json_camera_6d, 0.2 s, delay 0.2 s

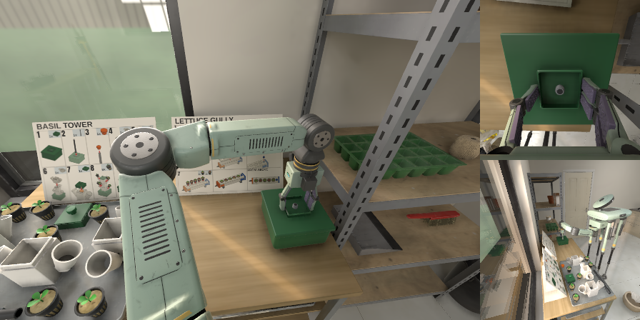R 172 134 599, 0 81 59, 99 -8 11, 72. Base. Head -18 36. Camera 1363, 0 -81 -59
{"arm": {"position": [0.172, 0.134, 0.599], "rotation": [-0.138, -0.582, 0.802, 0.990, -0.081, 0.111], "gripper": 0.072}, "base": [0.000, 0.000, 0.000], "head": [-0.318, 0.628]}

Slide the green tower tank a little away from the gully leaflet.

{"arm": {"position": [0.171, 0.134, 0.598], "rotation": [-0.121, -0.583, 0.803, 0.993, -0.071, 0.097], "gripper": 0.062}, "base": [0.000, 0.000, 0.000], "head": [-0.318, 0.628]}
